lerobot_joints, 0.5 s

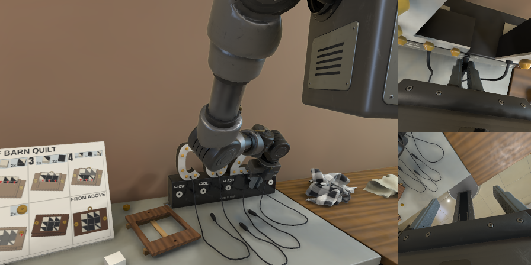R joints 116 18 -97 133 -74 19 -153, 367 -114 412, 0 0 -100, 0 -100 0, 110. L joints 35 12 -50 73 -24 -76 91, 613 144 62, 46 19 -87, 38 -93 0, 11. Torso joints 899. Camera -298 328 432, 98 3 -19, 4 -100 2
{"right_j1.pos": 116.2, "right_j2.pos": 17.5, "right_j3.pos": -96.7, "right_j4.pos": 133.2, "right_j5.pos": -73.5, "right_j6.pos": 19.0, "right_j7.pos": -152.9, "right_grip.pos": 100, "left_j1.pos": 34.7, "left_j2.pos": 11.5, "left_j3.pos": -50.3, "left_j4.pos": 72.9, "left_j5.pos": -23.5, "left_j6.pos": -75.7, "left_j7.pos": 91.2, "left_grip.pos": 10, "t1.pos": 899.4}

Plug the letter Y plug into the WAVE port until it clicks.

{"right_j1.pos": 116.1, "right_j2.pos": 17.5, "right_j3.pos": -96.7, "right_j4.pos": 133.0, "right_j5.pos": -73.6, "right_j6.pos": 19.0, "right_j7.pos": -153.1, "right_grip.pos": 100, "left_j1.pos": 34.8, "left_j2.pos": 12.0, "left_j3.pos": -51.2, "left_j4.pos": 73.5, "left_j5.pos": -22.5, "left_j6.pos": -75.6, "left_j7.pos": 91.3, "left_grip.pos": 0, "t1.pos": 899.4}
